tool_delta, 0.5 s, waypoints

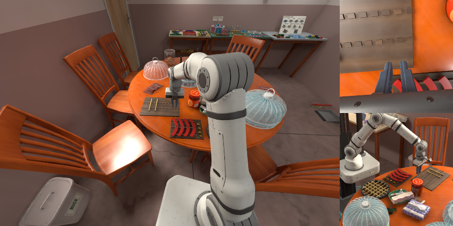R 31 516 561, 0 100 0, 100 0 -6, 13. Camera 597, 0 73 68, 100 0 0

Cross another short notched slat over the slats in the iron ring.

R559365514501500500500
